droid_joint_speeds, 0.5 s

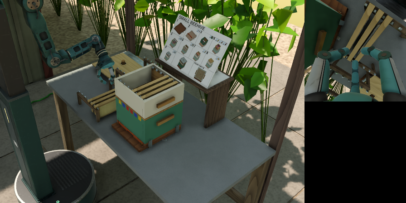R joints 6 3 100 -53 -94 -103, 394 -153 205, 0 -23 -97, 2 97 -23, 36, tips 0 -26 152, 23 13 152, -23 13 153. Torso joints 832. Base. Camera -522 -1620 1360, 52 61 -61, 77 -64 1

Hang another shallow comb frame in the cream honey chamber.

[-0.22, -0.07, -0.39, 0.02, 0.10, 0.49, 0.75, 0.000, 0.000, 0.000, 0.000, 0.000, 0.000, 0.000, 0.000, 0.000, 0.000, 0.000, 0.000, 0.000]
